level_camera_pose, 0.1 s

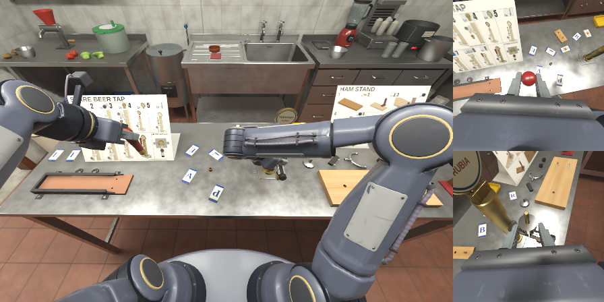R 184 463 376, 71 63 31, 41 0 -91, 41. L -267 324 339, 16 79 60, 97 0 -26, 28. Base. Head 0 49. Camera 657, 0 75 66, 100 0 0
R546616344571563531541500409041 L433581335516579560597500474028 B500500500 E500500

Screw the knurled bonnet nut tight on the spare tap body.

R547616343572561532540500408041 L433581335516579560597500474000 E499500
